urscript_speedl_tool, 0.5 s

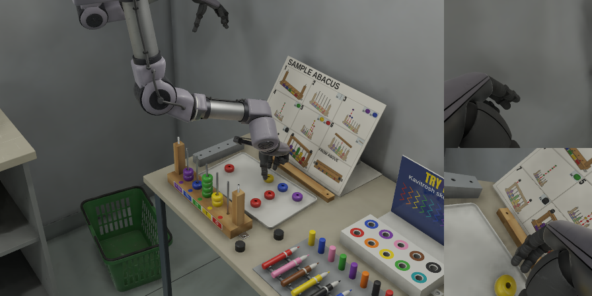R 137 1029 1420, 0 100 0, 40 0 91, 43, tips 15 18 124, 23 76 126, 5 76 125, -11 40 66, -27 38 59. L -46 783 1965, 0 100 0, -93 0 -36, 96, tips 15 12 123, 26 -105 124, 5 -106 125, -16 -106 122, -40 -102 103. Base. Camera 1073, 0 55 83, 100 0 0

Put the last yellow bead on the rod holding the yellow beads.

speedl(in_tool([0.001, 0.002, 0.048, 0.00, 0.00, 0.00]), a=5) # right
rq_move(176) # right
set_thumb([0.000, 0.010, 0.000]) # right
set_index([-0.003, -0.018, 0.000]) # right
set_middle([0.000, -0.015, 0.000]) # right
set_ring([0.000, 0.000, 0.000]) # right
set_little([0.000, 0.000, 0.000]) # right
speedl(in_tool([0.000, 0.000, 0.000, 0.00, 0.00, 0.00]), a=5) # left
rq_move(0) # left
set_thumb([0.000, 0.000, 0.000]) # left
set_index([0.000, 0.000, 0.000]) # left
set_middle([0.000, 0.000, 0.000]) # left
set_ring([0.000, 0.000, 0.000]) # left
set_little([0.000, 0.000, 0.000]) # left
set_base([0.000, 0.000, 0.000])
